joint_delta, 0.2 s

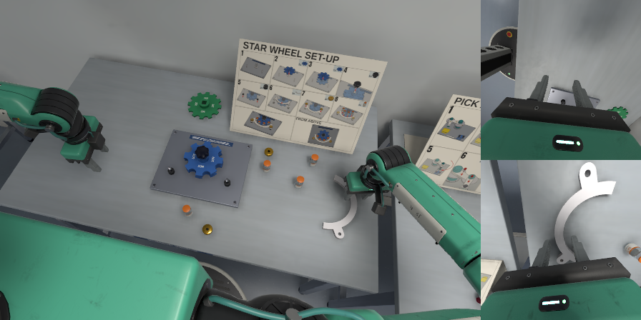R joints 42 71 -67 100 -110 70 15, 491 -470 37, 0 -1 -100, -26 97 -1, 42. L joints 92 58 -117 133 -107 71 -6, 396 247 147, 0 0 -100, 99 12 1, 51. Torso joints 771. Base. Camera 116 -201 825, 46 10 -88, 22 -98 1

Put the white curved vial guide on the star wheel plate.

R493490497481496489492500 B500500500
